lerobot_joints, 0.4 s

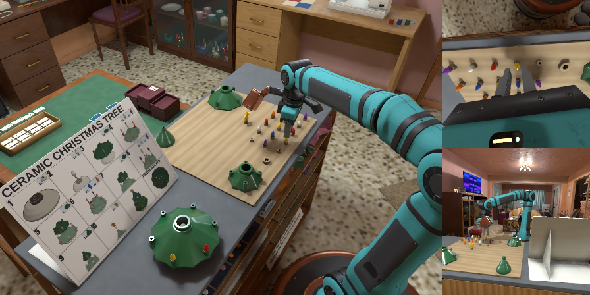R joints 45 -12 117 0 75 -45, 389 -328 62, 0 0 -100, 0 100 0, 22. Camera 227 590 812, 31 -67 -67, -91 -41 -1
{"j1.pos": 45.0, "j2.pos": -12.1, "j3.pos": 116.6, "j4.pos": 0.1, "j5.pos": 75.4, "j6.pos": -45.0, "grip.pos": 20}

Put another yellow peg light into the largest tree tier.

{"j1.pos": 44.8, "j2.pos": -12.2, "j3.pos": 116.7, "j4.pos": 0.0, "j5.pos": 75.4, "j6.pos": -44.8, "grip.pos": 20}
